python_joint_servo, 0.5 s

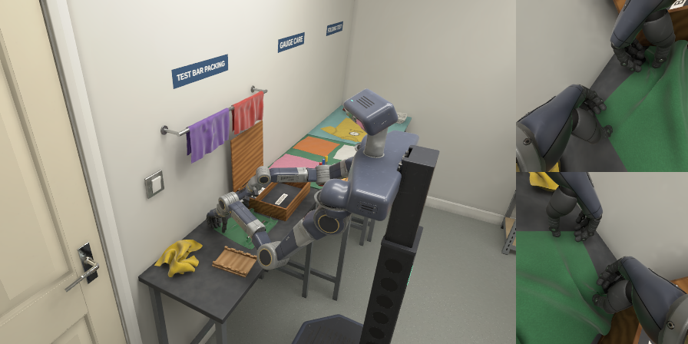R joints 25 56 -71 68 43 -56 13, 620 -78 815, -1 -1 -100, 90 43 -2, 19, tips 15 28 124, 21 62 125, 4 63 125, -13 57 122, -27 60 109. L joints 5 43 -29 63 23 -65 -4, 633 64 815, -1 0 -100, -90 43 1, 32, tips 15 -23 125, 21 -69 125, 4 -69 125, -13 -71 122, -27 -72 109. Torso joints 557. Base. Camera -173 1129 1831, 44 -76 -48, -86 -50 1
right.servo_j([0.431, 0.969, -1.240, 1.179, 0.758, -0.984, 0.234])
right.gripper.move(0.019)
right.move_thumb(0.015, 0.028, 0.124)
right.move_index(0.021, 0.062, 0.125)
right.move_middle(0.004, 0.063, 0.125)
right.move_ring(-0.013, 0.057, 0.122)
right.move_little(-0.027, 0.060, 0.109)
left.servo_j([0.091, 0.749, -0.515, 1.102, 0.394, -1.136, -0.073])
left.gripper.move(0.032)
left.move_thumb(0.015, -0.023, 0.125)
left.move_index(0.021, -0.069, 0.125)
left.move_middle(0.004, -0.069, 0.125)
left.move_ring(-0.013, -0.071, 0.122)
left.move_little(-0.027, -0.072, 0.109)
torso.move(0.557)
base.move(0.000, 0.000, 0.000)

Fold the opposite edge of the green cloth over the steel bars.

right.servo_j([0.423, 0.969, -1.244, 1.165, 0.760, -0.987, 0.231])
right.gripper.move(0.007)
right.move_thumb(0.016, 0.038, 0.121)
right.move_index(0.020, 0.057, 0.124)
right.move_middle(0.004, 0.059, 0.124)
right.move_little(-0.027, 0.059, 0.109)
left.servo_j([0.088, 0.750, -0.516, 1.088, 0.395, -1.135, -0.075])
left.gripper.move(0.020)
left.move_thumb(0.015, -0.034, 0.123)
left.move_index(0.021, -0.065, 0.124)
left.move_middle(0.004, -0.067, 0.124)
left.move_ring(-0.013, -0.065, 0.122)
left.move_little(-0.027, -0.066, 0.109)
torso.move(0.556)
